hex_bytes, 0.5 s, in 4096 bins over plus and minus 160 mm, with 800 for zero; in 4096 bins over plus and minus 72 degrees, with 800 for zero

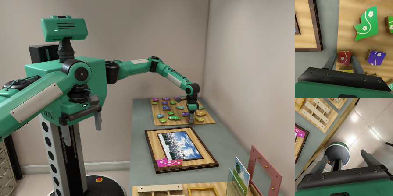R -214 346 605, -1 100 -1, -60 -1 -80, 110. L 274 611 1238, 0 100 1, 3 -1 100, 51. Base. Camera 638, -1 35 94, 100 1 0

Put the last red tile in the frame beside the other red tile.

8008008008008008000008027FD805800800800BE6800800800
